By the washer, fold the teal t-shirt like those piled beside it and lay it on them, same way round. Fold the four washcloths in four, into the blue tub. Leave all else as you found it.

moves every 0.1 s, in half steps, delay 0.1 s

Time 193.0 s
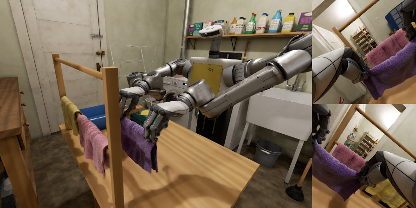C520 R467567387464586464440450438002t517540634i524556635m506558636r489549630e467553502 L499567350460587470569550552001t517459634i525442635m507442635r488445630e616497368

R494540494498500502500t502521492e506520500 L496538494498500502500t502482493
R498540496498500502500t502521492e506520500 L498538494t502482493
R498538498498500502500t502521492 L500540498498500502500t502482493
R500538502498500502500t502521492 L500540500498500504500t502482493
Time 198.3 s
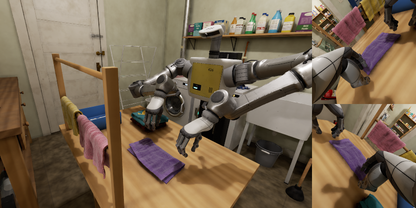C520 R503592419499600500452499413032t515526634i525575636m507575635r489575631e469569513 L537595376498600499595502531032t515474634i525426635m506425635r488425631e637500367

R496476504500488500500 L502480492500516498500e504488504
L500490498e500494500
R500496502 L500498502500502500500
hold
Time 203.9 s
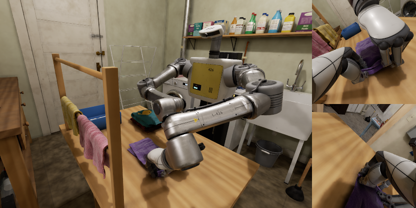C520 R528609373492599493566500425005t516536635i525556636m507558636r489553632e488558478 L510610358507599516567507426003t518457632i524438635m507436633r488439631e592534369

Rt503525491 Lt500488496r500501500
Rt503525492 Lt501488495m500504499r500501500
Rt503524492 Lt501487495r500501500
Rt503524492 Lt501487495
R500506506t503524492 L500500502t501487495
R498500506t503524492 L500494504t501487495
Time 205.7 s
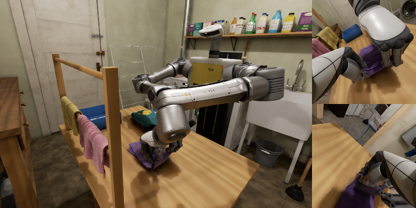C520 R522596380495599490566496425003t516538635i525557637m507557637r489552632e479554486 L504596365512599510566499425002t518456633i525438636m506437635r488443631e590523370

R481488526t503523492 L481486528t501484494m500506498
Rt503523491 Lt501484494
R500498502t503523491 Lt501484494
R502498500t503523492 Lt501484494i498512496
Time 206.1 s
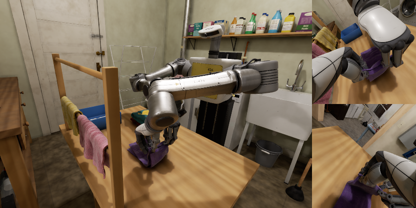C520 R518592385496599488567494426003t516538635i525557637m507557637r489552632e475553491 L500592370515599506565495424002t517456633i525439635m507438635r488444631e586519372

Rt503523492 Lt501484493
R500498504t503523492 L500496506t501483493m499507497r500501500
R490498516498500498500t503523492 L490498518496502496500t501483493i499512495
R475500531496500496500t503523492 L475500531492502494500t501483493
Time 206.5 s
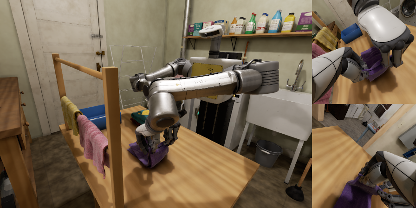C520 R518592385496599488567494426003t516538635i525557637m507557637r489552632e474553492 L500592370515599506565495424002t517457633i524439636m506438635r488444631e585519372

R465502543494500494500t503523492 L465502543488502492500t501483493
R463504547494500494500t503523491 L463504547486502490500t501483493
R465508545494500496500t503523491 L465506549488502490500t501483494e441494535
R465508543494498496500t503523491 L465506547490502490500t502483494
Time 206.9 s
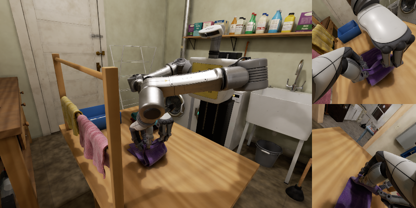C520 R511593393500599484567488426003t517538635i525557637m507557637r489552632e468557503 L493593378522598498563484424002t517457633i525440635m506438635r488445631e576517378

R467508541496498494500t503523492 L467506543490502492500t502483494
R469510539496500494500t503523492 L469510539488504492500t502482493
R473512535t503523492 L473512535490504494500t502482493
R475514531498500498500t503523492 L475514533492502494500t502482493
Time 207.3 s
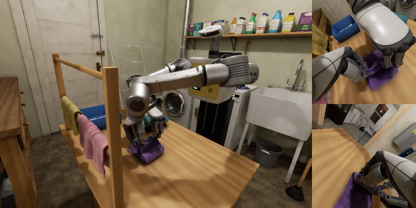C520 R505595401504598481567483427003t517539635i525557637m507557637r489552632e465560512 L487595385528596491561475425002t517457634i525440635m506438635r488445631e568517383

R479516528t503523491 L479516530494500496500t502482493
R481518526t503523491 L481518528494500496500t502482493e465512533
R483518524498500500500t503523491 L483520524494502496500t502482493
R486520522498500498500t503523492 L486520522t502482493
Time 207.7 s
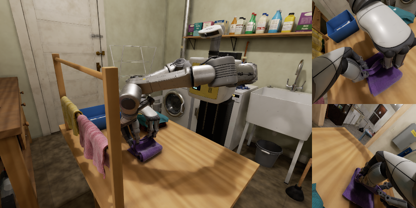C520 R500599407504598480566482427002t517539635i525557637m507557637r489552632e463562519 L482599392532594486559469426002t517457634i525440635m506438635r488445631e561518389

R488520520t503523492 L488520520496502498500t502482493
R488520516t503523492 L490518518496500498500t502482493
R490516514498500500500t503523491 L492516516496500496500t502482493
R494514514t503523491e498502514 L492516514496500498500t502482493
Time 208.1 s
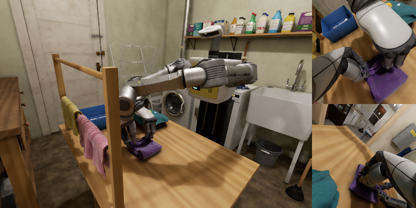C520 R496604411505598479566480428002t517539635i525557637m507557637r489552632e463565525 L478603396534592483558465426002t517457634i525440635m506438635r488445631e555522395

R496510510t503523491 L496510508t502482493
Rt503523492 L502502504498502500500t502482493
Rt503523492 L504498500t502482493
Rt503523492 L504498500500500500500t502482493
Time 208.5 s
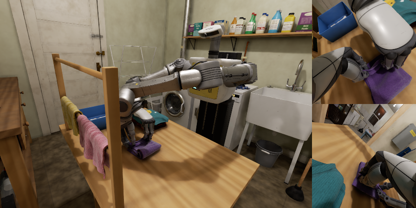C520 R495605413506597478566480428002t517539635i525557637m507557637r489552632e462565527 L477605397535592481556463426002t517457634i525440635m506438635r488445631e554523397

Rt503523491 Lt502482493
Rt503523491 Lt502482493
Rt503523491 Lt502482493
R504500498t503523492 L506498498t502482493
Rt503523492 Lt502482493
Rt503523492 Lt502482493
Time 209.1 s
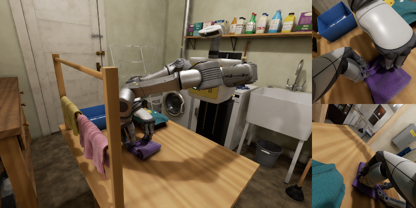C520 R495606412506597478566480428002t517539635i525557637m507557637r489552632e463565526 L477605397535592481557463426002t517457634i525440635m506438635r488445631e554523397

Rt503523491 Lt502482493
Rt503523491 Lt502482493
Rt502521492i497485494m499492496r500501500 L502498502500500502500t501484494i498510497m500505498r500499500
R502498500502500502500t501510496i500496498m500501498r500509501 L502496500504500504500t500495497i499502498m501499499r500492501
R500496500504500502500t499494499i501511500m500511498r500517501 L502494500508498506500t498510500i499490500m501490500r500485501
R500496502504500504500t498486500i500517500m500516500r500521501 L502496500508498506500t497517500i500485500m500487500r500482500
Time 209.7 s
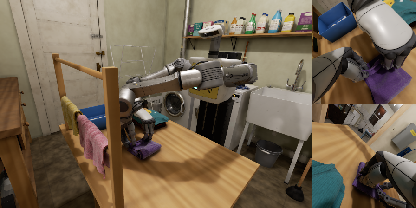C520 R495605412505598478566481428003t517539635i525558637m506558636r489554632e462565526 L477605397534592482557465426002t517458634i525440635m506438635r488443631e554523396

R500496502504500504500t498485500i499519498m500515499r500513499 L502496502508498508500t497518501i500485500m500488500
R498496504504500504500m500511500r500509499 L500496504508498508500t498510500i500492500m500494500r500493499
R496496504504500504500t499497500i500504499m500505500r500505499 L500496504508498508500i500498500r500497500
R496496504504500504500 L498496506508498508500
